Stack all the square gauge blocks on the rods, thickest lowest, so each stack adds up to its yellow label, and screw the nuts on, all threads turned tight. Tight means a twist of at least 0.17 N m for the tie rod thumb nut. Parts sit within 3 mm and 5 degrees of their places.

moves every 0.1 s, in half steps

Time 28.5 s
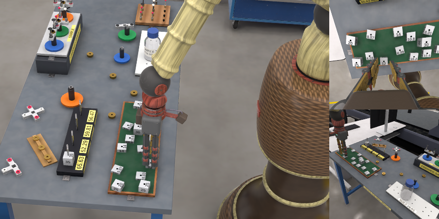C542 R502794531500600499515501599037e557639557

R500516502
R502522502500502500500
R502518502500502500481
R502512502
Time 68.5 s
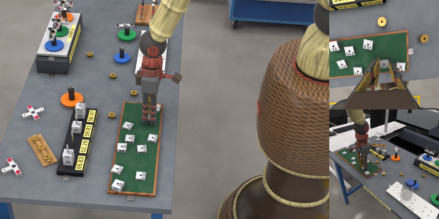C542 R499799582499600499514501599027e551639586

R500484500
R495468495
R473454477
R450450457500498500500
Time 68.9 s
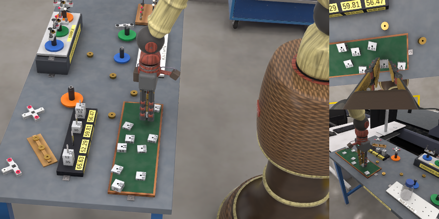C542 R496793579499600499514501599027e552636585

R431454441
R426460436500496500500
R425464434
R425466434500496500500
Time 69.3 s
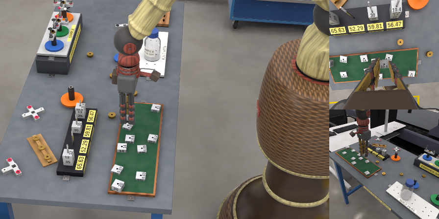C542 R481786565500600499512501599027e550638578

R423468432
R423470432498496502500
R423472432
R423472434498498502500
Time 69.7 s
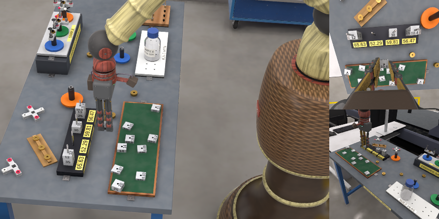C542 R465781551500600499510501600027e545644571

R423472432500498502500
R423474434500496502500
R428478435
R433482442498498500500
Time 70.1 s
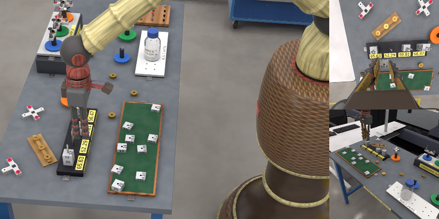C542 R449776538500600500508500600027e539655564

R445490452498498500500
R458496464498498502500
R475502477
R487502486
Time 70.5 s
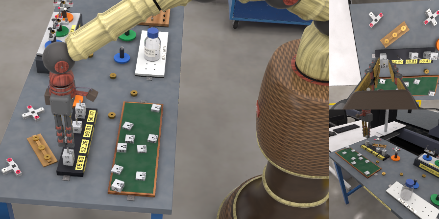C542 R441777530500600500506500600027e534665560

R497502496
R500498500
hold
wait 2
R502498502
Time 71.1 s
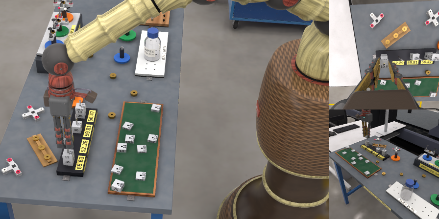C542 R440777530500600499506501600027e533667560

R502502502
R502506502
R502506502
R502506502
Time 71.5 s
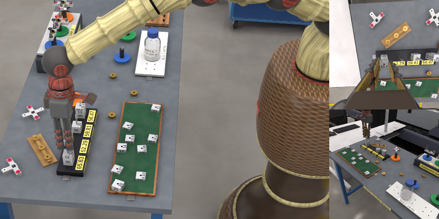C542 R440779530500600499506501600027e533668560

R503508504
R503508504
R502506502
R502506502
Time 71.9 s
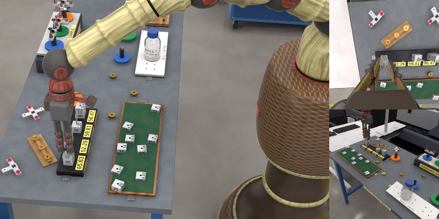C542 R440781530500600499506501600027e533669560

R502506502
R502506502
R502506502
R502508502
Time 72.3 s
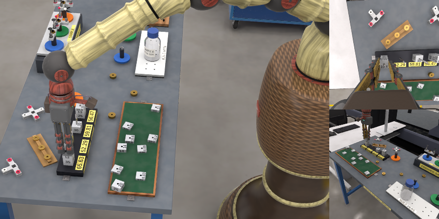C542 R440783530500600499506501600027e532670559

R502512502
R502516502
R502496502500500500510
hold
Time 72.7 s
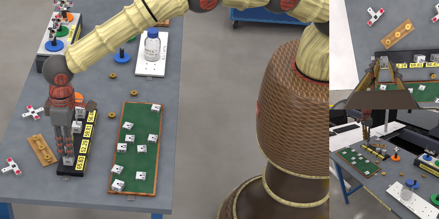C542 R440785530500600500506500600027e532672559

R502474502
hold
hold
hold
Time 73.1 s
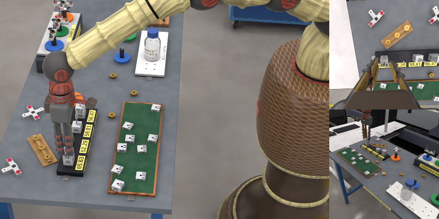C542 R440783530500600499506501600037e532670559

R503498504500500500481
R505500503
R505504503
R504506501498500500500
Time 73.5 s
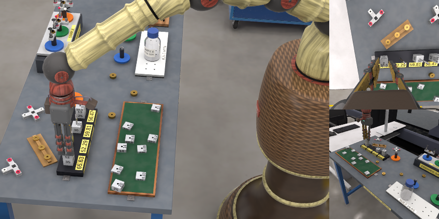C542 R440784530500600499506501600027e532671559

R502506502
R502506502
R502506502500500500519
R502508502
